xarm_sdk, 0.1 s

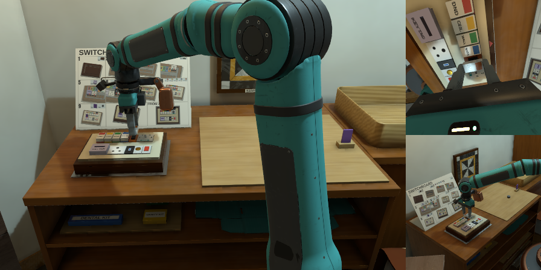R 522 474 869, 0 -1 -100, 99 16 0, 42. Camera -379 145 1318, 88 11 -46, 12 -99 -1
arm.set_servo_cartesian([522.4, 473.6, 868.7, 179.9, 0.4, 98.9])
arm.set_gripper_position(326)

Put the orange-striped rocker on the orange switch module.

arm.set_servo_cartesian([521.4, 477.4, 861.5, 180.1, -0.1, 98.5])
arm.set_gripper_position(249)
